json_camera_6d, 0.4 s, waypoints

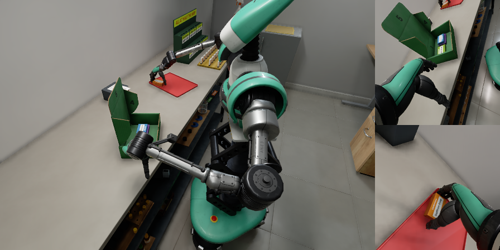R -199 -298 1493, 1 72 69, -91 -28 30, 88, tips 15 -5 125, 21 98 126, 4 98 125, -13 98 122, -27 98 106. L -165 141 793, -3 77 64, 42 59 -69, 96, tips 15 12 123, 21 -106 124, 4 -106 126, -13 -107 122, -28 -104 102. Base. Camera 1594, 3 -77 -63
{"right": {"position": [-0.199, -0.298, 1.493], "rotation": [-0.408, 0.635, -0.656, -0.913, -0.278, 0.299], "gripper": 0.088, "thumb": [0.015, -0.005, 0.125], "index": [0.021, 0.098, 0.126], "middle": [0.004, 0.098, 0.125], "ring": [-0.013, 0.098, 0.122], "little": [-0.027, 0.098, 0.106]}, "left": {"position": [-0.165, 0.141, 0.793], "rotation": [0.909, -0.245, 0.338, 0.416, 0.588, -0.693], "gripper": 0.096, "thumb": [0.015, 0.012, 0.123], "index": [0.021, -0.106, 0.124], "middle": [0.004, -0.106, 0.126], "ring": [-0.013, -0.107, 0.122], "little": [-0.028, -0.104, 0.102]}, "base": [0.000, 0.000, 0.000]}

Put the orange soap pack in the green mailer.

{"right": {"position": [-0.200, -0.297, 1.494], "rotation": [-0.408, 0.631, -0.659, -0.913, -0.278, 0.299], "gripper": 0.081, "thumb": [0.015, -0.001, 0.125], "index": [0.021, 0.094, 0.126], "middle": [0.004, 0.093, 0.125], "ring": [-0.013, 0.094, 0.122], "little": [-0.027, 0.093, 0.108]}, "left": {"position": [-0.165, 0.141, 0.793], "rotation": [0.909, -0.245, 0.338, 0.416, 0.588, -0.693], "gripper": 0.096, "thumb": [0.015, 0.012, 0.123], "index": [0.021, -0.107, 0.123], "middle": [0.004, -0.106, 0.125], "ring": [-0.013, -0.107, 0.122], "little": [-0.028, -0.104, 0.103]}, "base": [0.000, 0.000, 0.000]}
